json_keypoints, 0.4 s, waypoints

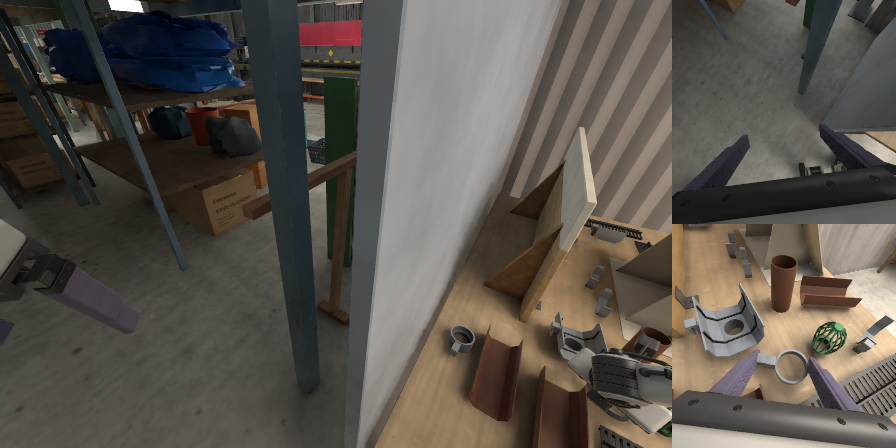R 384 -627 30, 20 -61 -77, -95 -31 -1, 87. L 388 279 391, 34 0 -94, 0 -100 0, 128. Base. Camera 159 -10 657, 83 -9 -54, -11 -99 0
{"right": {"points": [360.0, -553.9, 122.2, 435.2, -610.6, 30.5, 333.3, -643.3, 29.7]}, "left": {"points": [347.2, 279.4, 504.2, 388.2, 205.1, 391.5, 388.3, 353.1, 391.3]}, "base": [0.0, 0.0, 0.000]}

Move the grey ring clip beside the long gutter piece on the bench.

{"right": {"points": [360.4, -555.7, 110.0, 431.0, -613.5, 18.2, 338.6, -643.3, 17.2]}}
